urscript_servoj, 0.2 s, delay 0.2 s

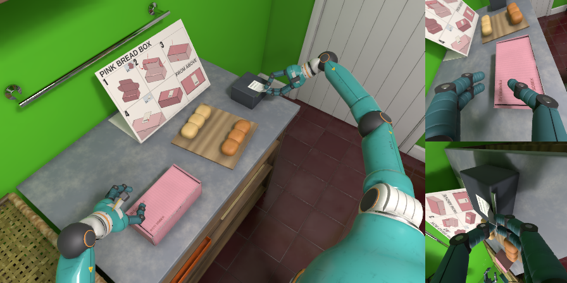R joints 46 79 7 48 -65 74 -46, 597 -605 91, 67 45 -60, -67 0 -75, 0, tips 0 -8 145, 12 4 147, -12 7 146. L joints 90 59 -39 90 -80 63 -146, 631 76 149, 24 -72 -65, -94 0 -35, 39, tips 0 29 145, 12 -28 146, -12 -28 146. Torso joints 342. Base. Camera 224 245 916, 37 -48 -79, -79 -61 0
servoj([0.8101, 1.3794, 0.1155, 0.8373, -1.1415, 1.2876, -0.8055]) # right
rq_move(255) # right
set_thumb([0.000, -0.008, 0.145]) # right
set_index([0.012, 0.004, 0.147]) # right
set_middle([-0.012, 0.007, 0.146]) # right
servoj([1.5645, 1.0380, -0.6830, 1.5675, -1.3983, 1.1077, -2.5401]) # left
rq_move(176) # left
set_thumb([0.000, 0.029, 0.145]) # left
set_index([0.012, -0.028, 0.146]) # left
set_middle([-0.012, -0.028, 0.146]) # left
set_torso([0.342])
set_base([0.000, 0.000, 0.0000])

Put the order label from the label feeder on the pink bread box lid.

servoj([0.8371, 1.4073, 0.1055, 0.8444, -1.1402, 1.3039, -0.7720]) # right
set_thumb([0.000, -0.004, 0.143]) # right
set_index([0.012, -0.001, 0.145]) # right
set_middle([-0.012, 0.004, 0.145]) # right
rq_move(175) # left
